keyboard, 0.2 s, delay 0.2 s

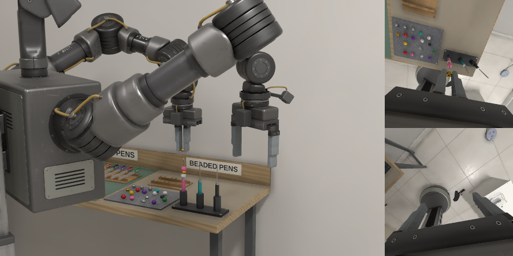R 140 362 1345, 0 100 0, 59 0 -81, 110. L -32 447 1775, 0 100 0, 88 0 -47, 13. Camera 640, 0 21 98, 100 1 0

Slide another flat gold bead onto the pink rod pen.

L> d1 f10 x3
